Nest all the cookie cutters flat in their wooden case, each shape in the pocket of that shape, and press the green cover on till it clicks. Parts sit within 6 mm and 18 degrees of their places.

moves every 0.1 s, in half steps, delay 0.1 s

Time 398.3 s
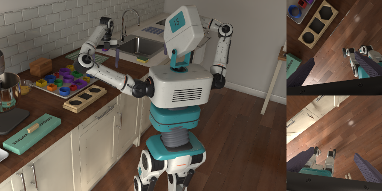C530 R566677699500600500595500532128e632623666 L456683635500600500595500532128e437650572

B528500500
B539500500
R498502506 B548500500
B555500500
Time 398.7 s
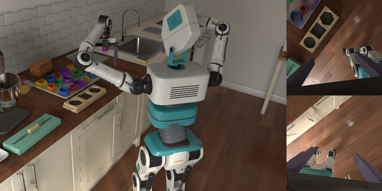C530 R562677709500600500595500532128e628623676 L452683645500600500595500532128e433650581

B560500500
B563500500
L500500500 B565500500
B564500500
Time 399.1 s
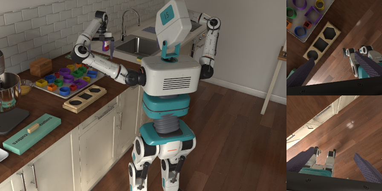C530 R553677733500600500595500532128e620623701 L444683670500600500595500532128e425650606

B561500500
B556500500
B549500500
B541500500
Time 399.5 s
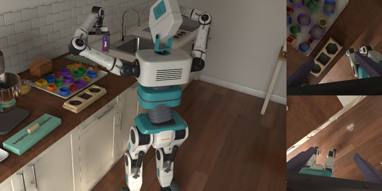C530 R544677759500600500595500532128e611623726 L435683696500600500595500532128e416650631

B531500500
B519500500
B508500501
B501500503
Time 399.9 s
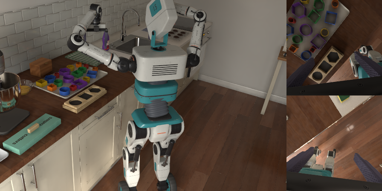C530 R540677773500600500595500532128e606623740 L430683709500600500595500532128e411650645

B499500507
B500500512
B501500518
B501500524
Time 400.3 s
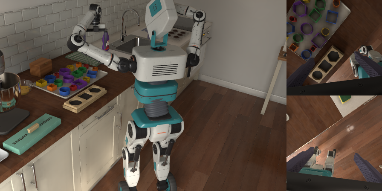C530 R537677772500600500594500534128e605623741 L429683706500600500594500534128e412650642

B500500530
R498500498 L500500498 B500500535
B500500540
B500500545
